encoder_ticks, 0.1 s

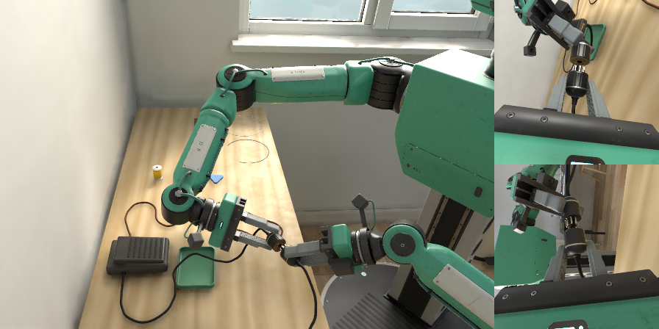R joints 86 42 -107 75 -11 89 -37, 565 -167 150, -58 78 -22, 36 1 -93, 31. L joints 60 27 -72 116 -145 49 -36, 572 -92 159, 51 -72 -46, -51 17 -85, 31. Torso joints 568. Camera 1026 231 756, -57 -59 -57, -75 66 5
3031,2525,828,2902,1927,3061,1621,31,2736,2354,1231,3365,396,2606,1638,31,568

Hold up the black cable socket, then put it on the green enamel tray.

3031,2525,828,2902,1928,3061,1622,1,2733,2344,1231,3362,380,2615,1645,0,568
